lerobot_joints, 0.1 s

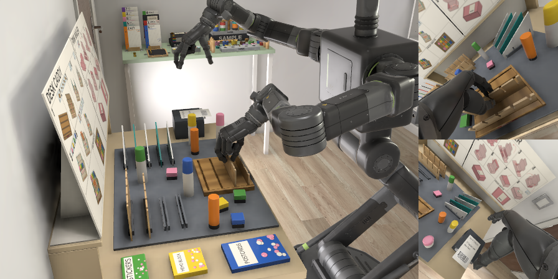R joints 97 69 -65 111 81 -83 31, 474 -312 280, 0 0 -100, 98 18 0, 96, tips 15 -12 123, 24 105 124, 6 106 125, -10 40 66, -21 39 60. L joints 87 23 -99 122 36 -93 102, 431 18 71, 11 1 -99, -99 0 -11, 11, tips 15 -34 125, 24 -60 125, 6 -60 126, -10 -41 65, -21 -39 59. Torso joints 255. Base. Camera 693 1106 676, -17 -88 -44, -98 19 -2
{"right_j1.pos": 96.7, "right_j2.pos": 69.0, "right_j3.pos": -65.4, "right_j4.pos": 111.1, "right_j5.pos": 81.2, "right_j6.pos": -83.3, "right_j7.pos": 31.2, "right_grip.pos": 100, "right_thumb_x.pos": 15.1, "right_thumb_y.pos": -12.3, "right_thumb_z.pos": 123.0, "right_index_x.pos": 24.0, "right_index_y.pos": 105.4, "right_index_z.pos": 124.4, "right_middle_x.pos": 5.9, "right_middle_y.pos": 106.3, "right_middle_z.pos": 125.3, "right_ring_x.pos": -10.0, "right_ring_y.pos": 39.8, "right_ring_z.pos": 66.3, "right_little_x.pos": -21.1, "right_little_y.pos": 38.8, "right_little_z.pos": 59.9, "left_j1.pos": 87.2, "left_j2.pos": 22.6, "left_j3.pos": -99.0, "left_j4.pos": 121.8, "left_j5.pos": 35.6, "left_j6.pos": -92.9, "left_j7.pos": 101.9, "left_grip.pos": 11, "left_thumb_x.pos": 15.0, "left_thumb_y.pos": -34.1, "left_thumb_z.pos": 124.7, "left_index_x.pos": 23.5, "left_index_y.pos": -59.8, "left_index_z.pos": 125.4, "left_middle_x.pos": 6.5, "left_middle_y.pos": -59.9, "left_middle_z.pos": 125.5, "left_ring_x.pos": -9.9, "left_ring_y.pos": -41.0, "left_ring_z.pos": 64.6, "left_little_x.pos": -21.4, "left_little_y.pos": -38.8, "left_little_z.pos": 59.0, "t1.pos": 255.1, "forward.pos": 0.0, "left.pos": 0.0, "turn_left.pos": 0.0}

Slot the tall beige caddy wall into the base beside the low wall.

{"right_j1.pos": 96.8, "right_j2.pos": 69.0, "right_j3.pos": -65.4, "right_j4.pos": 111.1, "right_j5.pos": 81.3, "right_j6.pos": -83.4, "right_j7.pos": 31.2, "right_grip.pos": 100, "right_thumb_x.pos": 14.9, "right_thumb_y.pos": -12.0, "right_thumb_z.pos": 123.1, "right_index_x.pos": 24.1, "right_index_y.pos": 105.4, "right_index_z.pos": 124.3, "right_middle_x.pos": 6.0, "right_middle_y.pos": 106.3, "right_middle_z.pos": 125.3, "right_ring_x.pos": -10.1, "right_ring_y.pos": 39.8, "right_ring_z.pos": 66.5, "right_little_x.pos": -20.5, "right_little_y.pos": 38.4, "right_little_z.pos": 60.3, "left_j1.pos": 89.9, "left_j2.pos": 22.6, "left_j3.pos": -98.0, "left_j4.pos": 122.7, "left_j5.pos": 38.8, "left_j6.pos": -93.5, "left_j7.pos": 101.9, "left_grip.pos": 14, "left_thumb_x.pos": 15.0, "left_thumb_y.pos": -32.5, "left_thumb_z.pos": 124.7, "left_index_x.pos": 23.5, "left_index_y.pos": -60.9, "left_index_z.pos": 125.5, "left_middle_x.pos": 6.5, "left_middle_y.pos": -61.0, "left_middle_z.pos": 125.5, "left_ring_x.pos": -9.9, "left_ring_y.pos": -40.0, "left_ring_z.pos": 65.6, "left_little_x.pos": -20.6, "left_little_y.pos": -38.8, "left_little_z.pos": 58.5, "t1.pos": 254.6, "forward.pos": 0.0, "left.pos": -0.1, "turn_left.pos": 0.0}
